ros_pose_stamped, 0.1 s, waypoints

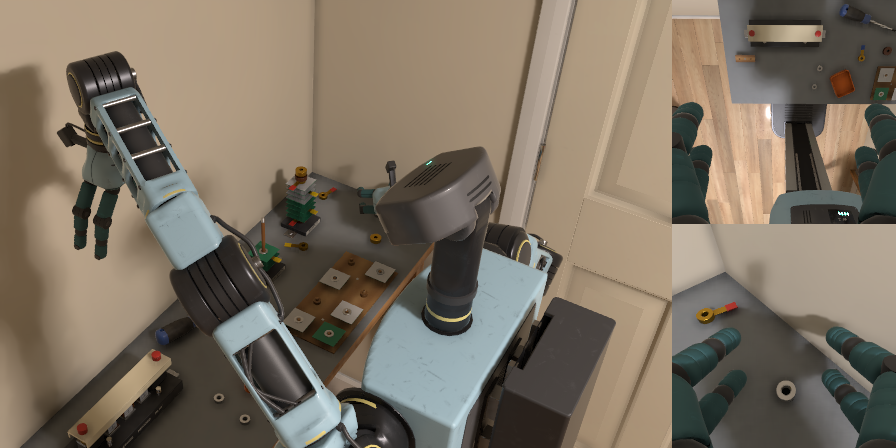R 487 -656 57, 64 -58 -50, -67 -75 0, 60, tips 19 -39 131, 19 38 131, -19 38 131, -19 -38 131. L 505 119 514, 0 0 -100, 0 -100 0, 112, tips 19 66 131, 19 -66 131, -19 -66 131, -19 66 131. Base. Camera -214 786 1302, 38 -67 -64, -86 -51 3
right_pose: {position: {x: 0.4872, y: -0.6560, z: 0.0572}, orientation: {x: 0.809, y: -0.308, z: 0.467, w: 0.179}}
right_gripper: {position: 0.0603}
right_thumb: {thumb_x: 0.0186, thumb_y: -0.0385, thumb_z: 0.1312}
right_index: {index_x: 0.0186, index_y: 0.0380, index_z: 0.1312}
right_middle: {middle_x: -0.0186, middle_y: 0.0383, middle_z: 0.1313}
right_ring: {ring_x: -0.0186, ring_y: -0.0383, ring_z: 0.1313}
left_pose: {position: {x: 0.5054, y: 0.1186, z: 0.5137}, orientation: {x: -1.000, y: 0.000, z: 0.000, w: 0.001}}
left_gripper: {position: 0.1117}
left_thumb: {thumb_x: 0.0186, thumb_y: 0.0661, thumb_z: 0.1310}
left_index: {index_x: 0.0186, index_y: -0.0661, index_z: 0.1310}
left_middle: {middle_x: -0.0186, middle_y: -0.0661, middle_z: 0.1310}
left_ring: {ring_x: -0.0186, ring_y: 0.0661, ring_z: 0.1310}
base: {forward: 0.0000, left: 0.0000, turn_left: 0.000}

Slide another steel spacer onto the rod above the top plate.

right_pose: {position: {x: 0.4852, y: -0.6588, z: 0.0267}, orientation: {x: 0.810, y: -0.305, z: 0.468, w: 0.177}}
right_gripper: {position: 0.0284}
right_thumb: {thumb_x: 0.0186, thumb_y: -0.0229, thumb_z: 0.1308}
right_index: {index_x: 0.0186, index_y: 0.0218, index_z: 0.1308}
right_middle: {middle_x: -0.0186, middle_y: 0.0221, middle_z: 0.1310}
right_ring: {ring_x: -0.0186, ring_y: -0.0221, ring_z: 0.1310}
left_pose: {position: {x: 0.5047, y: 0.1186, z: 0.5140}, orientation: {x: -1.000, y: 0.000, z: 0.000, w: 0.000}}
base: {forward: 0.0001, left: 0.0002, turn_left: 0.000}
